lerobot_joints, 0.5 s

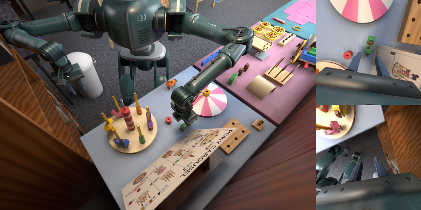R joints 100 59 -90 123 -82 92 30, 377 -219 185, 3 3 -100, 57 -82 -1, 35. L joints 103 47 -114 97 97 -86 -2, 455 273 104, -13 14 -98, 76 65 -1, 42. Torso joints 323. Base. Camera 813 203 750, -55 -7 -83, -8 100 -3
{"right_j1.pos": 100.1, "right_j2.pos": 59.4, "right_j3.pos": -90.4, "right_j4.pos": 123.2, "right_j5.pos": -82.0, "right_j6.pos": 91.9, "right_j7.pos": 29.5, "right_grip.pos": 32, "left_j1.pos": 103.4, "left_j2.pos": 46.9, "left_j3.pos": -113.9, "left_j4.pos": 97.2, "left_j5.pos": 97.5, "left_j6.pos": -86.3, "left_j7.pos": -2.1, "left_grip.pos": 38, "t1.pos": 323.3, "forward.pos": 0.0, "left.pos": 0.0, "turn_left.pos": 0.0}

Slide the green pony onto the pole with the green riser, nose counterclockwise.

{"right_j1.pos": 98.5, "right_j2.pos": 65.1, "right_j3.pos": -90.4, "right_j4.pos": 116.3, "right_j5.pos": -82.9, "right_j6.pos": 94.8, "right_j7.pos": 12.5, "right_grip.pos": 32, "left_j1.pos": 103.0, "left_j2.pos": 46.9, "left_j3.pos": -113.9, "left_j4.pos": 97.1, "left_j5.pos": 97.1, "left_j6.pos": -85.8, "left_j7.pos": -2.2, "left_grip.pos": 38, "t1.pos": 323.3, "forward.pos": -0.1, "left.pos": 0.0, "turn_left.pos": 0.0}
